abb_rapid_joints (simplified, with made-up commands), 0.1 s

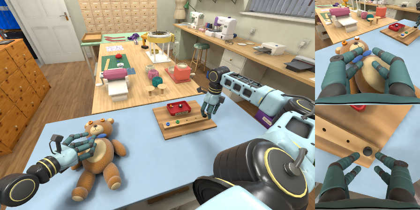R joints 113 107 -113 88 83 -91 72, 295 -624 67, -5 0 -100, 1 -100 0, 32, tips 19 -24 132, 19 24 131, -19 24 131, -19 -24 131. L joints 98 27 -124 101 118 12 66, 523 -86 118, 39 -85 -34, -91 -42 0, 19, tips 19 18 131, 19 -18 131, -19 -18 131, -19 18 131. Torso joints 644. Base. Head -44 39. Camera 114 -62 554, 55 -54 -64, -70 -72 0
T_ROB_R: MoveAbsJ [112.9,107.1,-113.2,88.3,82.7,-91.3,71.9], v10, fine, tool0;
T_ROB_R: g_MoveTo 32.5;
T_ROB_R: Set_thumb [18.8,-24.3,131.6];
T_ROB_R: Set_index [18.6,24.3,131.4];
T_ROB_R: Set_middle [-18.6,24.0,130.6];
T_ROB_R: Set_ring [-18.6,-24.0,131.1];
T_ROB_L: MoveAbsJ [97.9,27.4,-124.1,101.2,118.2,12.3,65.7], v10, fine, tool0;
T_ROB_L: g_MoveTo 19.4;
T_ROB_L: Set_thumb [18.6,17.9,130.9];
T_ROB_L: Set_index [18.6,-17.7,130.9];
T_ROB_L: Set_middle [-18.6,-17.7,130.9];
T_ROB_L: Set_ring [-18.6,18.4,131.2];
Set_torso [643.5];
Set_base [0.0,0.0,0.0];
Set_head [-44.2,39.5];

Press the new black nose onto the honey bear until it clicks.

T_ROB_R: MoveAbsJ [112.0,107.0,-115.3,87.8,83.1,-88.4,71.9], v100, fine, tool0;
T_ROB_R: g_MoveTo 32.3;
T_ROB_R: Set_thumb [18.8,-24.1,131.5];
T_ROB_R: Set_index [18.6,24.0,131.4];
T_ROB_R: Set_middle [-18.6,24.1,130.5];
T_ROB_R: Set_ring [-18.6,-23.5,130.9];
T_ROB_L: g_MoveTo 19.9;
T_ROB_L: Set_thumb [18.6,17.6,130.9];
T_ROB_L: Set_index [18.6,-18.4,131.4];
T_ROB_L: Set_middle [-18.6,-18.4,131.4];
T_ROB_L: Set_ring [-18.6,18.3,130.7];
Set_base [0.0,0.1,0.0];
